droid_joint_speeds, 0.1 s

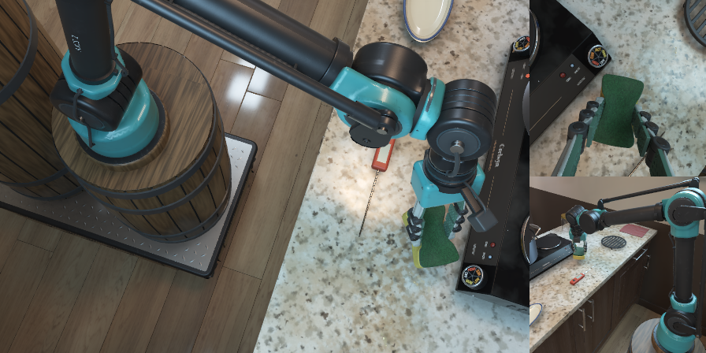R joints 1 14 111 -16 78 -119, 840 -122 77, 21 -28 -94, -87 -50 -4, 42. Camera 649 -373 905, -10 29 -95, 95 32 0

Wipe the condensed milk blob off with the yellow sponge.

[-0.37, -0.04, 0.05, -0.07, 0.11, 0.36, 0.65]
